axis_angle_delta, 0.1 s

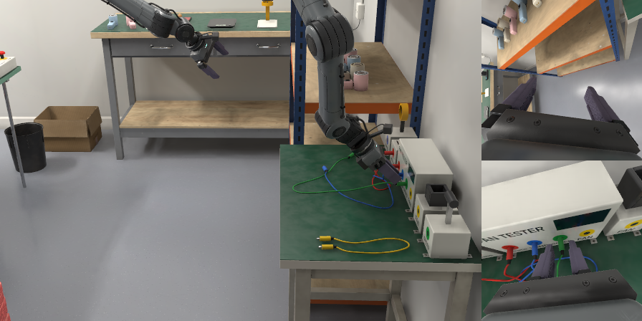R 298 -502 72, 54 -46 -70, -65 -76 0, 30. L 212 269 258, 71 0 -71, -66 -35 -66, 94. Base. Camera -935 -1465 833, 53 74 -42, 81 -59 -2

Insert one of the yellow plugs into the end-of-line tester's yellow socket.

right position: -1.8 0.2 1.6; rotation: 0.07 0.09 -0.99 6.4
left position: 0.0 0.0 0.0
base: 0.0 0.0 0.0
